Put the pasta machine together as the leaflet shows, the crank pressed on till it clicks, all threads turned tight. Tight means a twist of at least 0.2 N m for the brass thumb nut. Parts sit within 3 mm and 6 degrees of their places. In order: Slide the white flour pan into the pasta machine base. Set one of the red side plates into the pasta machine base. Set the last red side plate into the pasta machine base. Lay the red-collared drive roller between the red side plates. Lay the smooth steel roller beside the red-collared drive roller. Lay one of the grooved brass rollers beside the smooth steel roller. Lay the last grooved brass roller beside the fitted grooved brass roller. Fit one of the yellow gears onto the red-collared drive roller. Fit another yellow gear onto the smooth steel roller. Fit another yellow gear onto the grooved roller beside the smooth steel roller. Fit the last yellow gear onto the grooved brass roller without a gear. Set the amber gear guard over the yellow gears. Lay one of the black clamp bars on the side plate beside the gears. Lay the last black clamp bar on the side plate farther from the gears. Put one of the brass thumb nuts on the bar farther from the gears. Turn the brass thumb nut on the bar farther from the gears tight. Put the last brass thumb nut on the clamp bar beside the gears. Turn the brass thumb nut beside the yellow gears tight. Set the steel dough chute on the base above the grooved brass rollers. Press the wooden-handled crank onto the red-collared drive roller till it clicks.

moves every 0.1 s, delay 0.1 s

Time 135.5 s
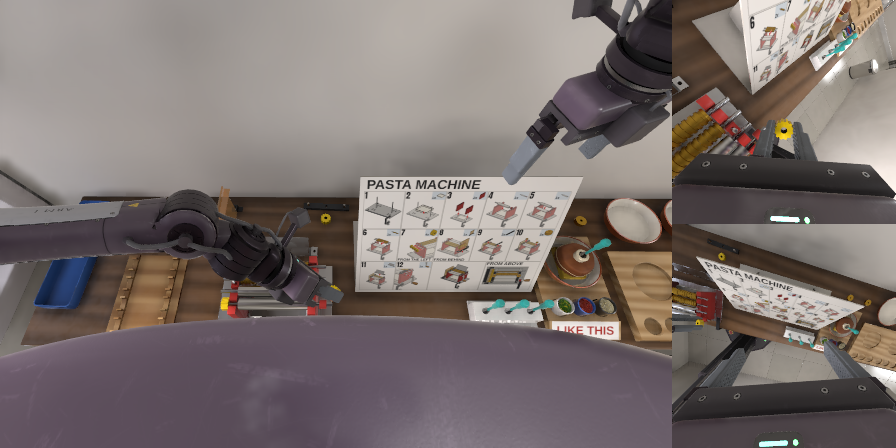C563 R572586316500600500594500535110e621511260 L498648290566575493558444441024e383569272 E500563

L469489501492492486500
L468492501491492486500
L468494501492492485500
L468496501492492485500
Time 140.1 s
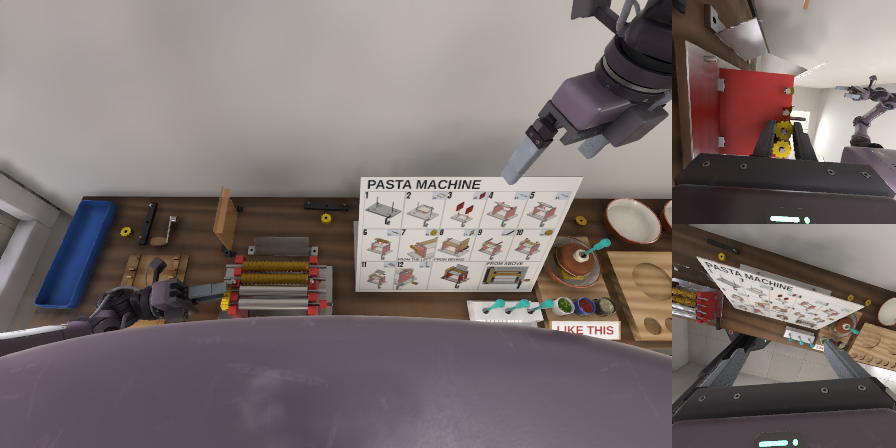C563 R572586316500600500594500535110e621510261 L447666296598500519500400500024e384587250 E500563

hold
hold
hold
hold
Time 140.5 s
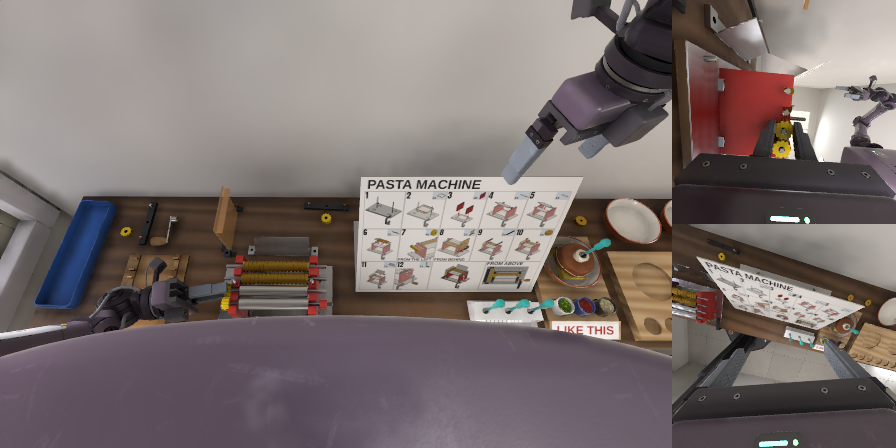C563 R572586316500600500594500535110e621510261 L447666296598500519500400500024e384587250 E500563

hold
L500500499
L499500499
hold
L500499499
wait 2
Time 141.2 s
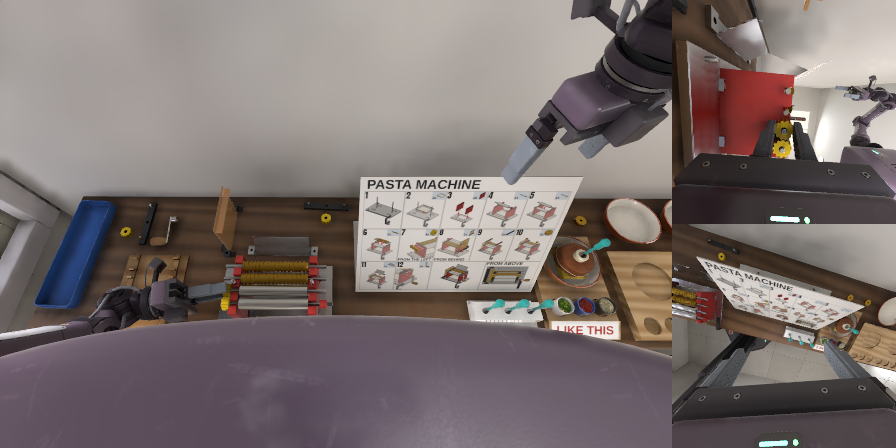C563 R572586316500600500594500535110e621510261 L447666296598500519500400500024e384587249 E500563

hold
hold
L501499499500500500512
hold
hold
L500500499
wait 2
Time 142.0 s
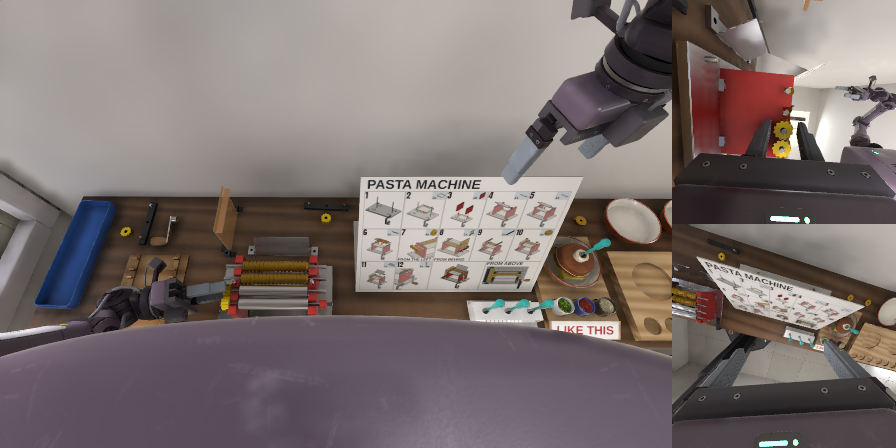C563 R572586316500600500594500535110e621510261 L447666296598500519500400500036e384587249 E500563

L496499499
L487499499
L479500501500500502504
L476501504500500506500
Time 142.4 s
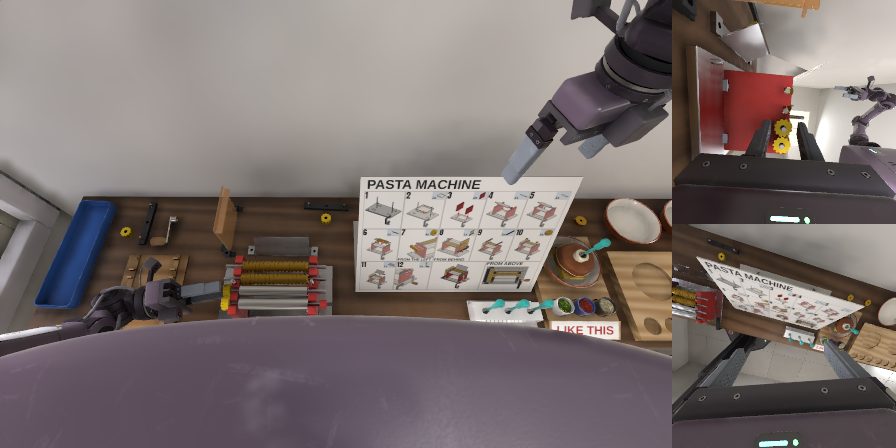C563 R572586316500600500594500535110e621510261 L442666296598501519501400501040e383587248 E500563

L476503509500500510500
L475504513501500514500
L475505515501500517500
L474505515500500518500
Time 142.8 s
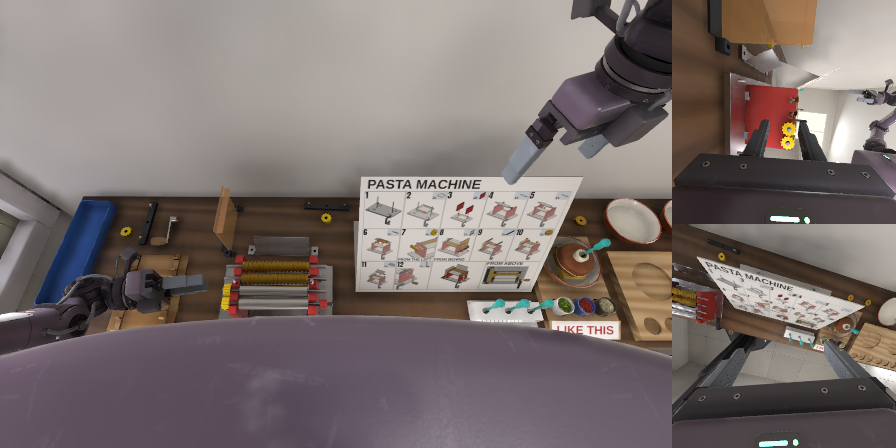C563 R572586316500600500594500535110e621510261 L431668302596520519521402500040e379577253 E500563

L474505515500500518500
L474505515500500518500
L473505515500500518500
L473505515500500518500
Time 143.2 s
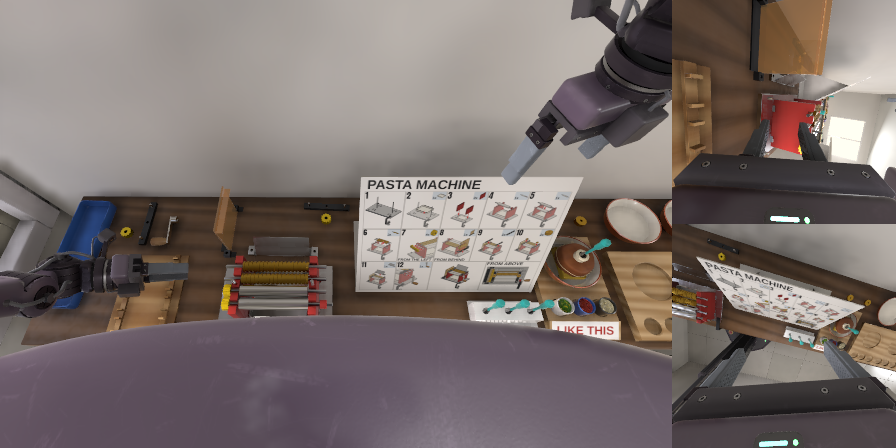C563 R572586316500600500594500535110e621510261 L418671309587546519546411500040e376565257 E500563

L473505516500501517500
L473504516500501517500e499490503
L473504516500500518500e499491500
L473504515500500518500e500492503
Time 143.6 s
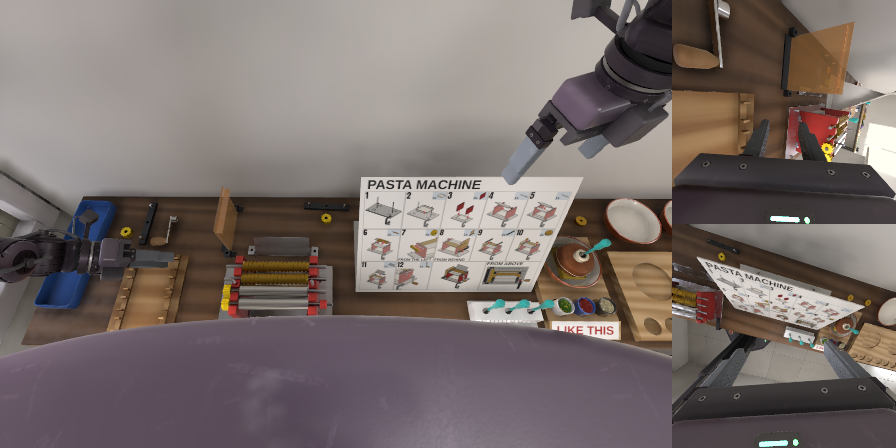C563 R572586316500600500594500535110e621511260 L406673316572567518568427500040e375560258 E500563

L473504515500500518500e500497505
L472503515500500518500
L471503515500500518500
L472503516500500517500
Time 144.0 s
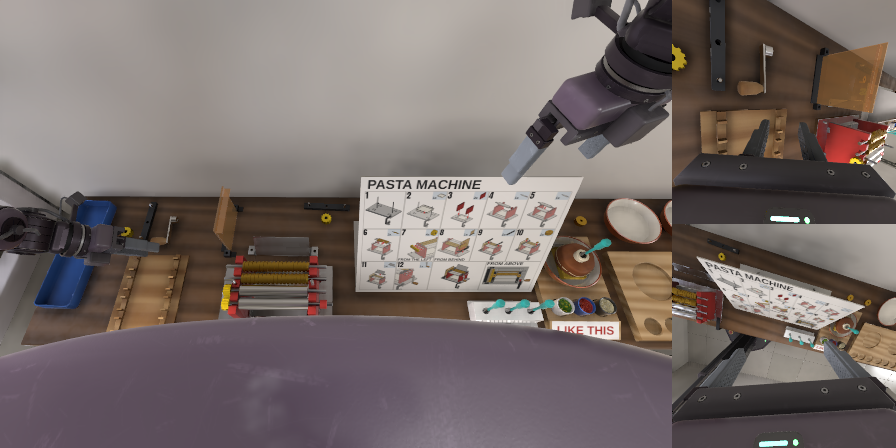C563 R572586316500600500594500535110e621510261 L393675323551584518585448500040e376558259 E500563

L472503516500500517500
L472503516500500518500
L472502515500500518500
L471501515500500518500
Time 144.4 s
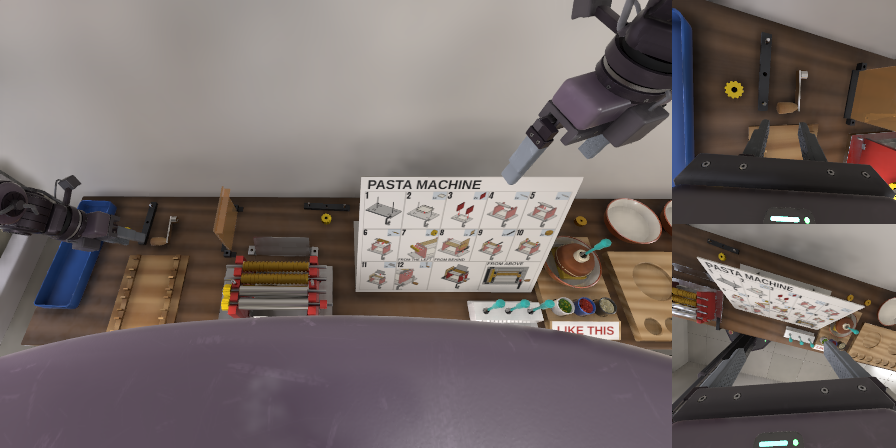C563 R572586316500600500594500535110e621510260 L380677330527595518596472500040e377557264 E500563

L472501515500500518500
L472501515500500518500
L478504512500500514500
L487509508500500508500
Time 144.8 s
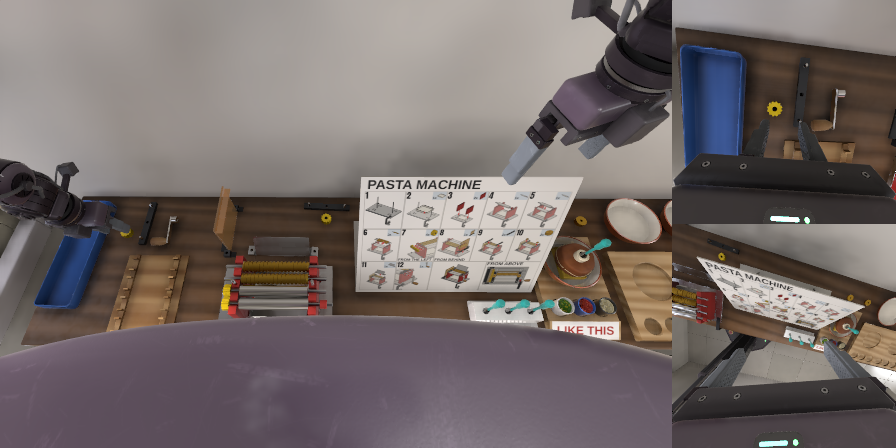C563 R572586316500600500594500535110e621511260 L368678337503598517600497500040e380558270 E500563

L495509504500500504500
L499503501
hold
hold
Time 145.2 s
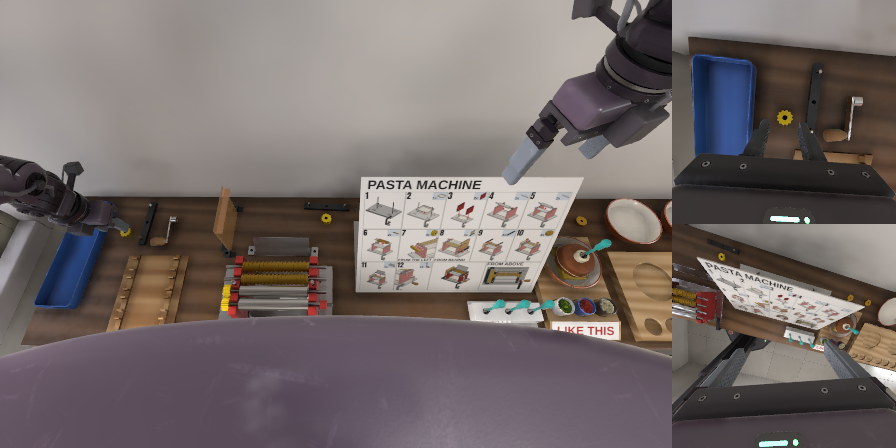C563 R572586316500600500594500535110e621511260 L366681338500599517600500500040e381560272 E500563

hold
hold
hold
hold
hold
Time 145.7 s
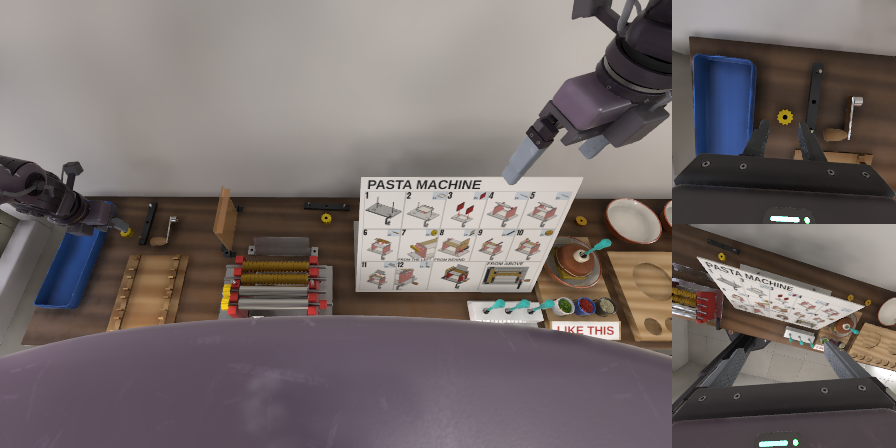C563 R572586316500600500594500535110e621511260 L366680338500599517600500500040e381560272 E500563

L501498498
hold
hold
L502508501
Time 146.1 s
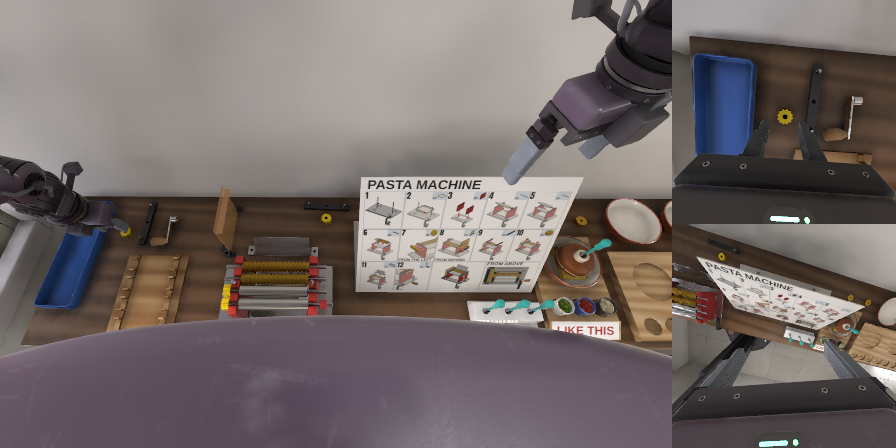C563 R572586316500600500594500535110e621511260 L366680338500599517600500500040e381560272 E500563

L502517502
L502518503
L501515502
L501512501501500500500
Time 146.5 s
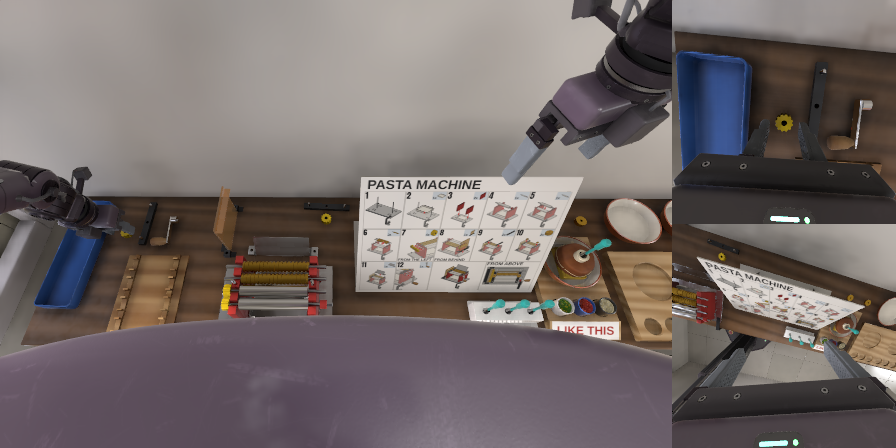C563 R572586316500600500594500535110e621510260 L366688339500599517600500500040e384565276 E500563

L501509500
L500505500
hold
L501499499
